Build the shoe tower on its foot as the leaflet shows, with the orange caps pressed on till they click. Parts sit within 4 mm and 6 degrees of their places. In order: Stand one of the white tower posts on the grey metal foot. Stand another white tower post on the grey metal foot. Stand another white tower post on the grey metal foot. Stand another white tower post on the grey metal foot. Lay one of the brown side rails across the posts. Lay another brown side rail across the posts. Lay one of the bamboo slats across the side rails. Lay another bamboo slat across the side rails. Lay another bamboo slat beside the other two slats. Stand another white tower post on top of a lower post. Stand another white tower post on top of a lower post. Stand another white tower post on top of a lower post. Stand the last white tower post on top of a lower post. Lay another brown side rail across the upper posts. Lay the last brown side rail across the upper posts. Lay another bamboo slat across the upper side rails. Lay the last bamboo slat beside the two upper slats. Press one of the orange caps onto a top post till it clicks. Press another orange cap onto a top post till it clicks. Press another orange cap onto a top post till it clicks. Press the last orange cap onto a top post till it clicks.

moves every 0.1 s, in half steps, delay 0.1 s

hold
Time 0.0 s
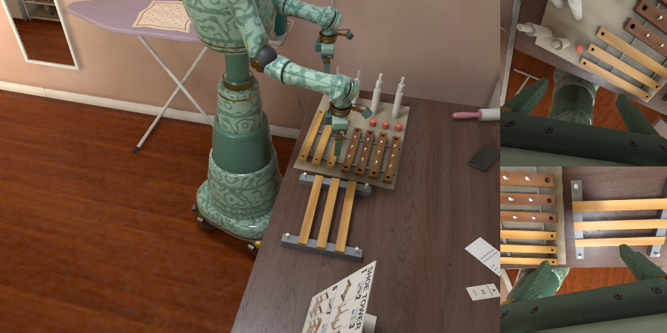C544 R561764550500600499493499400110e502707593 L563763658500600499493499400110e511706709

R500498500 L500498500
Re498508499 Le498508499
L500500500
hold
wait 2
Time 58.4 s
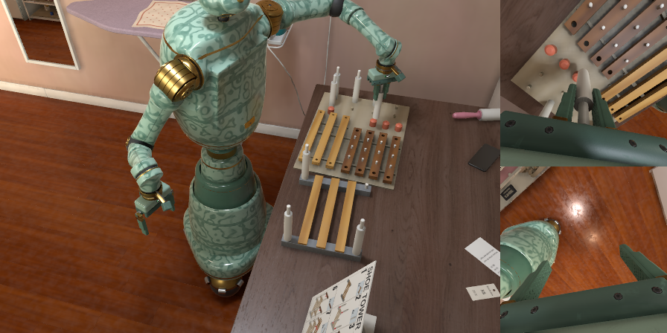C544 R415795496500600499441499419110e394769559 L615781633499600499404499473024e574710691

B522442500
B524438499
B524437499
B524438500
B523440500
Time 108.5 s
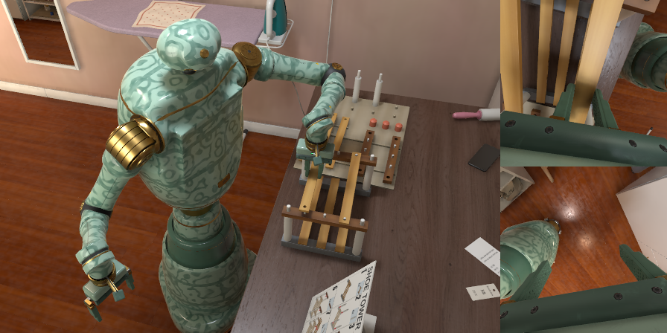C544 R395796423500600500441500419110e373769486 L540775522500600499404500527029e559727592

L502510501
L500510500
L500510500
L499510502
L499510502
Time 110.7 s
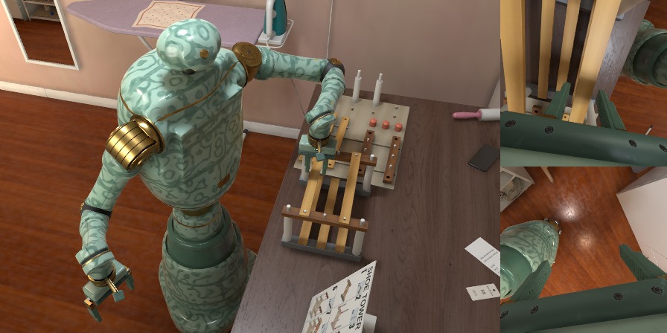C544 R395796423500600500441500419110e373769486 L543773528499600500404499527043e559725597

L542498613500502500500
L538502618500502500500
L534504620500502500500
L525516620
L518528619501502498500
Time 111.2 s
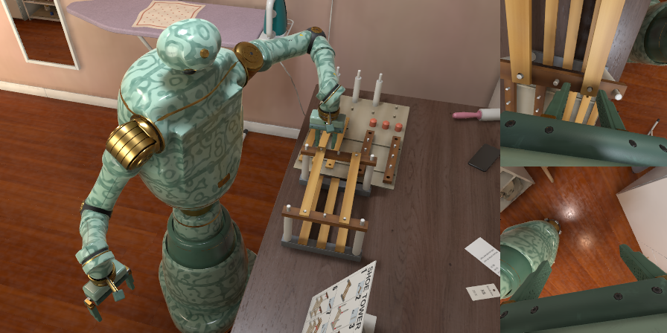C544 R395796423500600500441500419110e373769486 L553773559499600499404499529043e546713629

L514538615501504498500
L509544614
L503546616500502500500
L497546614500502500500
L491546614500502500500
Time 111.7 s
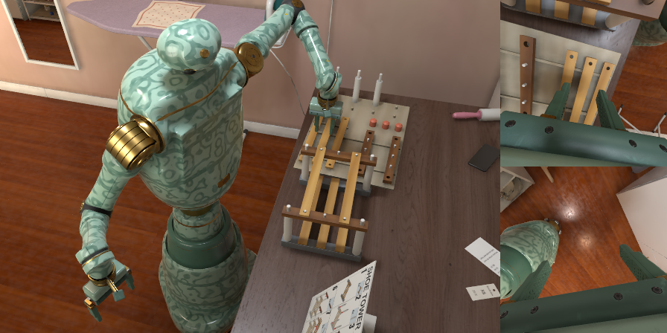C544 R395796423500600500441500419110e373769486 L556785591499600499405500531043e528693645

L485546612500502500500
L483542605500502500500
L482536591500502500500
L485528569
L488520548501502498500
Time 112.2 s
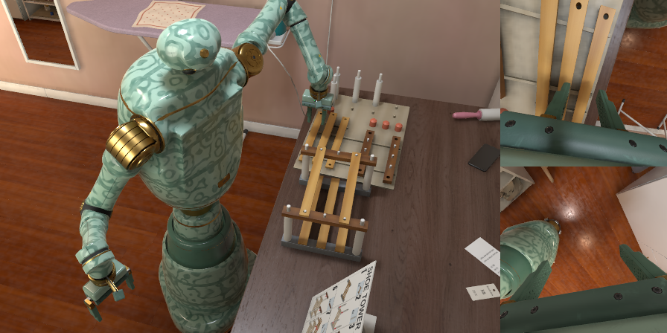C544 R395796423500600500441500419110e373769486 L552797619499600498405500532043e519684648

L492508525
hold
L500500500
L501500498
hold
hold
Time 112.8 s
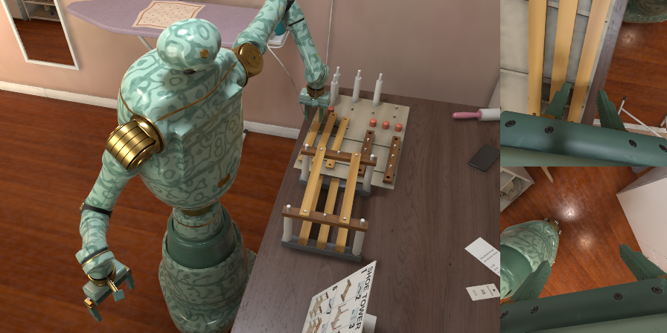C544 R395796423500600500441500419110e373769486 L551799623500600499406500533043e518683648

hold
L500500497
hold
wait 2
L500514500
L500530500
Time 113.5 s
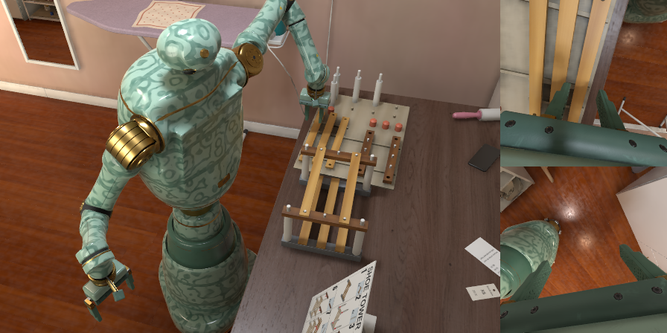C544 R395796423500600500441500419110e373769486 L551799623500600499406500533043e518683648

L500544500500500503500
L498552499
L498552499
L499548502
L500538500
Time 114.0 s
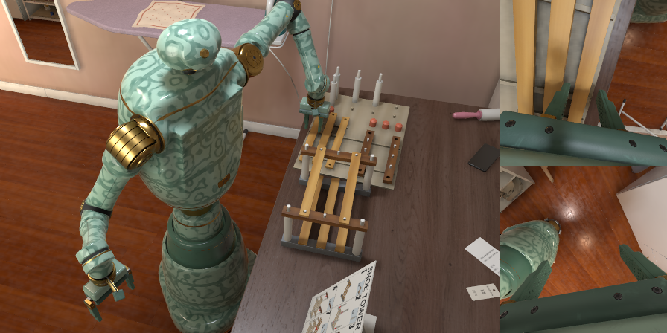C544 R395796423500600500441500419110e373769486 L551811623498600499406499533043e525692647

L500528500
L500524500
L500520500
L500510500
hold
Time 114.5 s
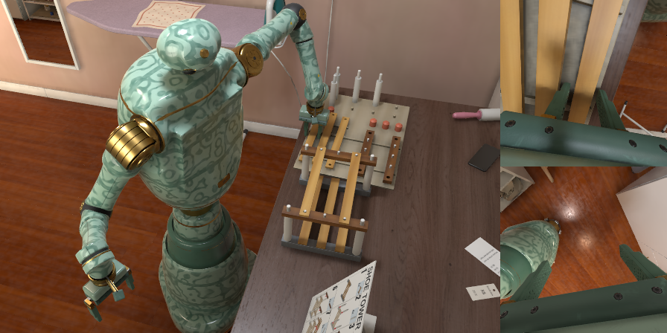C544 R395796423500600500441500419110e373769486 L551819623499600499406499533043e529698645

hold
hold
L500500500500500500460
L500500500500500500460
L500500500500500500471
